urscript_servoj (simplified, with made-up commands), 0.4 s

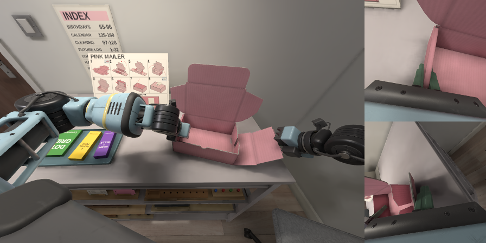R joints 127 54 -105 106 -100 35 -115, 606 -185 50, 49 48 -72, 3 -84 -54, 0. L joints 116 41 -92 119 50 -83 85, 551 158 31, 55 4 -83, 6 -100 0, 9. Torso joints 339. Base. Camera 214 27 427, 70 24 -67, 33 -95 0
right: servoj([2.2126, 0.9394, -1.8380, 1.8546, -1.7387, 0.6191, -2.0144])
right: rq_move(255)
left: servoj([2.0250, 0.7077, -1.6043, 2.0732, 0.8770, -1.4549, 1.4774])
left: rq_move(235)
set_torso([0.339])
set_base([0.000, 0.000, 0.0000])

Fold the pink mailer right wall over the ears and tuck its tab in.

right: servoj([2.3060, 0.8865, -1.8166, 2.0159, -1.8971, 0.8189, -1.7565])
right: rq_move(254)
left: servoj([2.0140, 0.7014, -1.6167, 2.0610, 0.8708, -1.4427, 1.4633])
left: rq_move(255)
